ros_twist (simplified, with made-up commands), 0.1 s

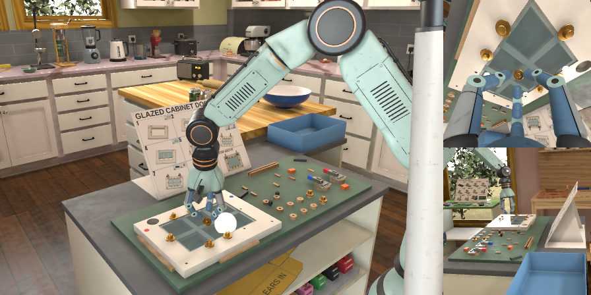R 441 213 86, 12 -12 -98, 98 17 10, 26, tips 0 -21 146, 18 11 147, -18 11 147. Base. Camera -227 728 586, 71 -60 -35, -64 -77 0

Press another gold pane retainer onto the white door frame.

twist: {linear: {x: -0.007, y: 0.004, z: -0.012}, angular: {x: -0.35, y: -0.42, z: 0.34}}
gripper: {position: 0.027}
thumb: {thumb_x: 0.000, thumb_y: 0.000, thumb_z: 0.000}
index: {index_x: 0.000, index_y: 0.000, index_z: 0.000}
middle: {middle_x: 0.000, middle_y: 0.000, middle_z: 0.000}
cmd_vel: {linear: {x: 0.000, y: 0.000}, angular: {z: 0.00}}
